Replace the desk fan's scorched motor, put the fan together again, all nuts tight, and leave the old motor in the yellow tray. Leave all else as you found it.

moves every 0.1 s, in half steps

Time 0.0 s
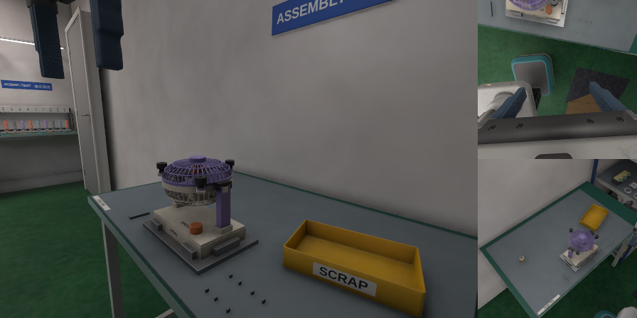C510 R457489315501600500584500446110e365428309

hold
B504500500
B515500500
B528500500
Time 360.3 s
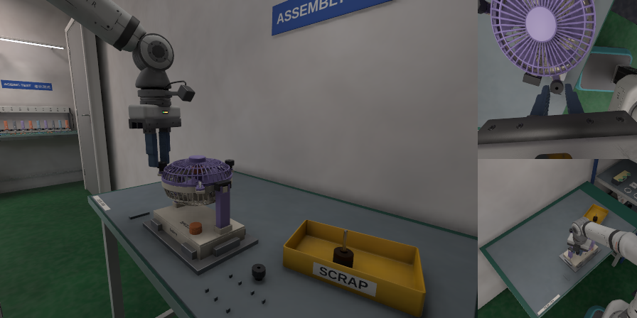C510 R455528381500600500469500405026e386429334

R500500496500376500500
R502500494499376502500
R502500494499392502484
R501500498500474500500
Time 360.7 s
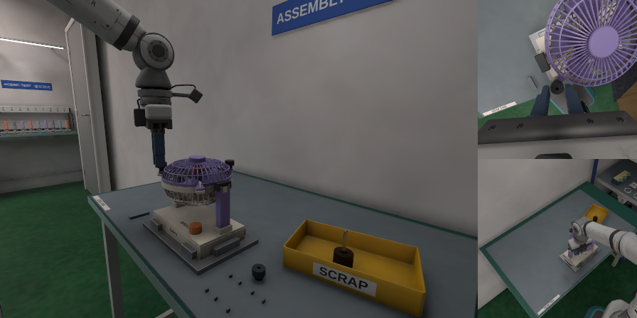C510 R456528380500600500545500411024e387429334

R498500504500566500500
R498498506498614499500
R500498506498624499500
R500498504500624500500
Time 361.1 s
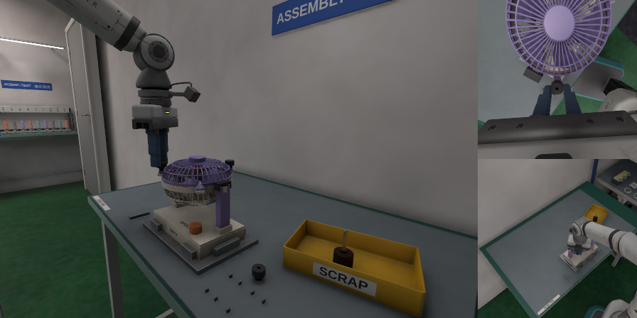C510 R456528381500600500469500405021e387430334

R500498504500624500500
R503500503498624499500
R503498503498616499500
R502498501498576499500
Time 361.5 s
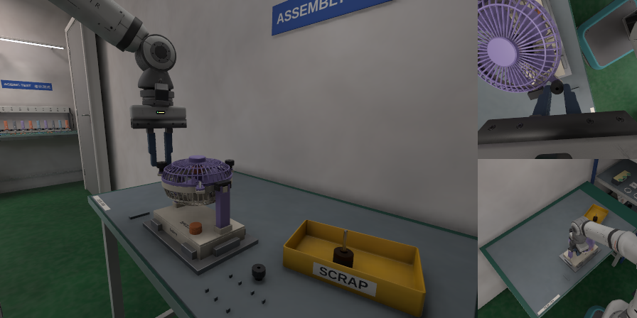C510 R456528382500600500408500460021e387430335

hold
hold
R498498499500500500500
hold
R498498499500492500510
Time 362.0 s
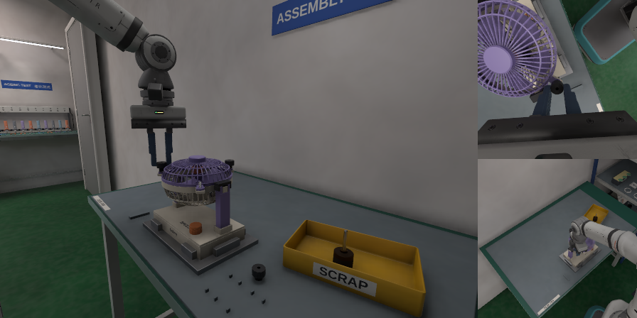C510 R456528382500600500406500465021e387430335

R496498498500450500505
R494498498500404500500
R495500496500380500500
R498500495500376500500
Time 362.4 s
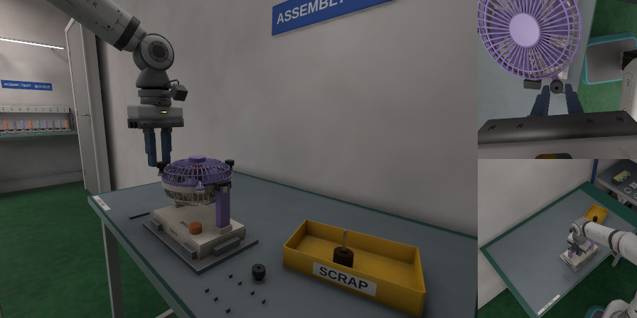C510 R455528381500600500449500414026e387430334

R498500495500376500500
R500500496499376502500
R502500494499376502500
R502500494500392500484
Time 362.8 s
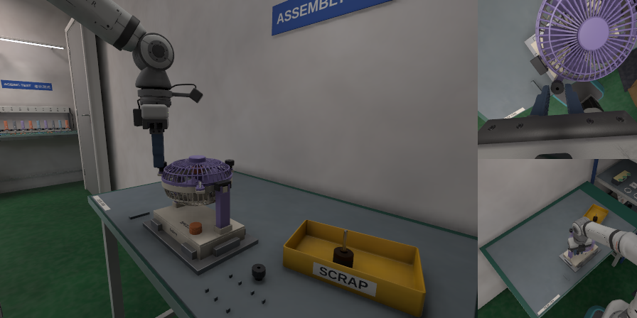C510 R456528380500600500535500406026e387429334

R499500497500476500500
R498500504500566500500
R500500506500614500500
R501500507500624500500
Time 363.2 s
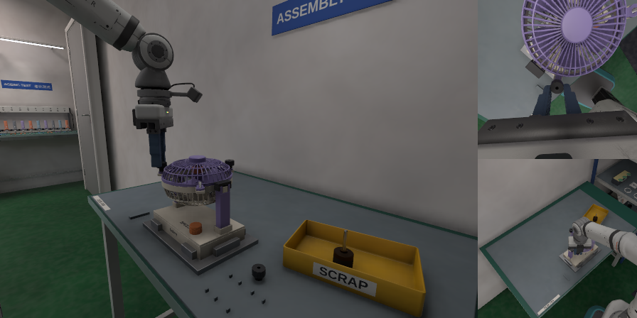C510 R455528381500600500491500400021e386429334

R502500505498624499500
R503500503499624497500
R504500502499624497500
R504500502498608499510
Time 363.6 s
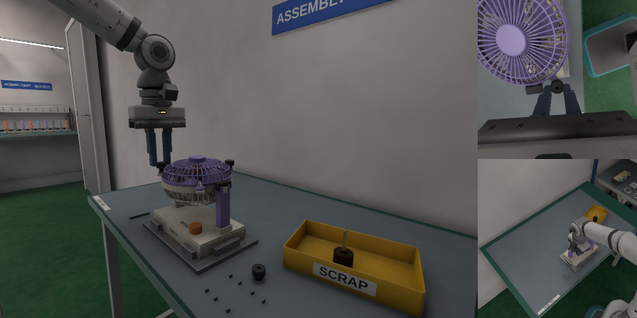C510 R456528382500600500417500444021e387430335

R501500498500526500505
R497500497500434500500
R497498497500386500500
R497500497500376500500
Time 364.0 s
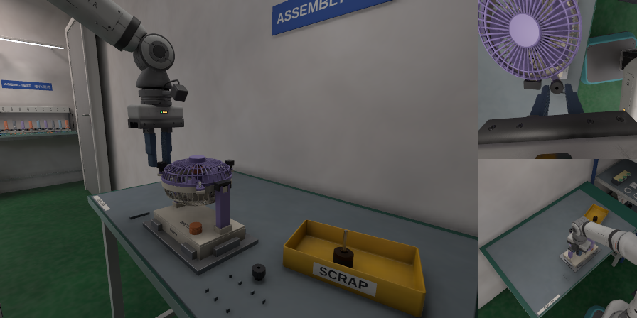C510 R456528381500600500449500414026e387430335

R498500495500376500500
R499500493500376500500
R500500494500376500500
R502500496499392502484
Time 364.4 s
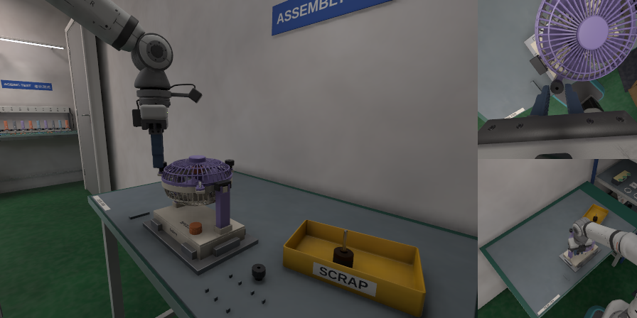C510 R455528380501600500534500406026e386429334

R500498500499474502500
R500500504500566500500
R500500504501614498500
R500500506500624500500
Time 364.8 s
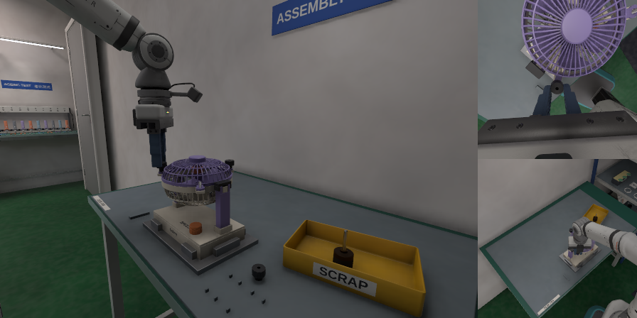C510 R455528381500600500491500400020e386429334

R500500504500624500500
R502500505498626499500
R503500503498626499500
R503500503498608499510
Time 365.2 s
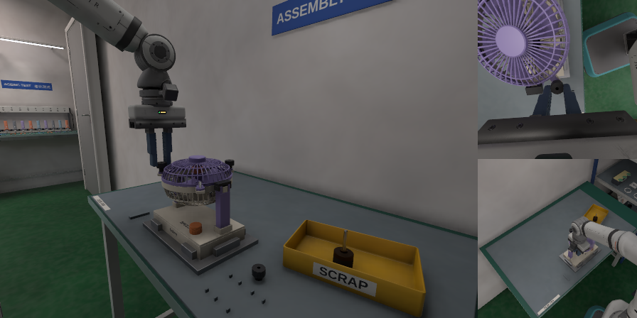C510 R456528382500600500417500445020e387430335

R500500500500524500506
R496500498500434500500
R495500496500386500500
R498500495500376500500
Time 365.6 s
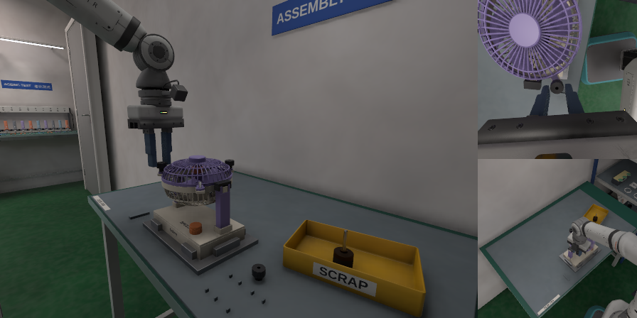C510 R455528381500600500449500414026e387430335

R498500495500376500500
R498500495499376502500
R500500496499376502500
R502500494500392500484
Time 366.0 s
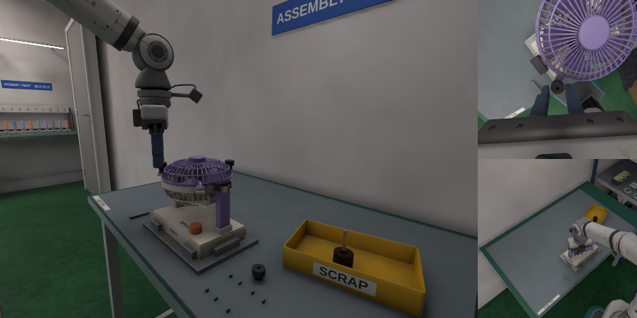C510 R455528380500600500534500406026e386429334

R501500498500474500500
R499498502500566500500
R500498506500614500500
R500498506500624500500
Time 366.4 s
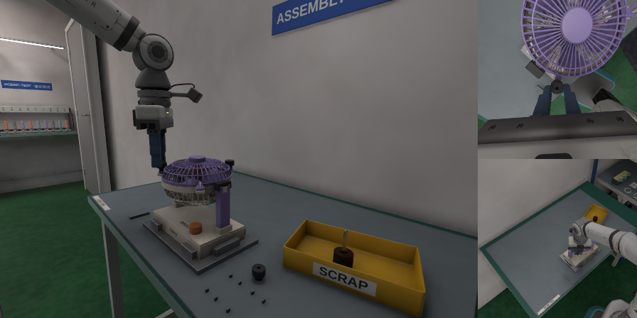C510 R455528381500600500491500400020e387429334

R502498505498624499500
R502498505498624499500
R503498503498624499500
R504500502498608499510
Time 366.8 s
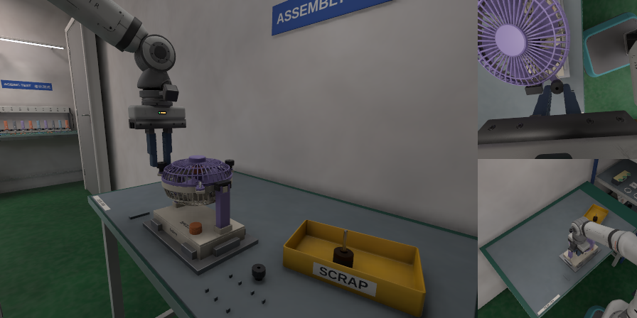C510 R456528382500600500417500444020e387430335

R501498498498526499506
R497498497500434500500
R495500496500386500500
R497500497500376500500
